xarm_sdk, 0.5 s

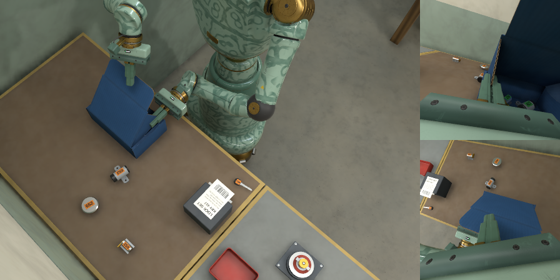R 521 20 269, 44 31 -84, 57 -82 0, 0. L 528 100 110, 99 12 1, 12 -99 4, 2. Base. Camera 800 675 1324, -28 -29 -91, -73 68 0
right.set_servo_cartesian([520.7, 19.7, 269.4, 179.9, -32.6, 34.9])
right.set_gripper_position(0)
left.set_servo_cartesian([528.1, 100.3, 109.9, 67.4, -87.8, 119.5])
left.set_gripper_position(16)
base.move(0.0, 0.0, 0.0)

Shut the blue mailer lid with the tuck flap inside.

right.set_servo_cartesian([506.3, 19.9, 241.6, 180.2, -33.5, 34.9])
left.set_servo_cartesian([527.9, 100.3, 108.9, 84.4, -87.7, 102.4])
left.set_gripper_position(0)
base.move(0.2, 0.1, 0.0)
